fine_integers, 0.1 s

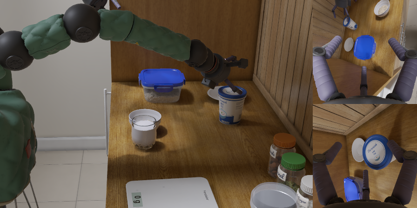R 846 52 152, 62 53 -57, 34 -85 -41, 100. L 446 314 290, 54 -66 -53, -84 -49 -24, 102. Camera 485 -1350 716, 7 91 -42, 100 -7 2
84577,5197,15187,-23860,-2181,-10196,10032,44646,31439,29001,21011,-13907,13389,10200

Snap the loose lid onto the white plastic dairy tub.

84793,5401,15134,-23869,-2191,-10198,6346,44682,31433,28990,21016,-13920,13394,10200
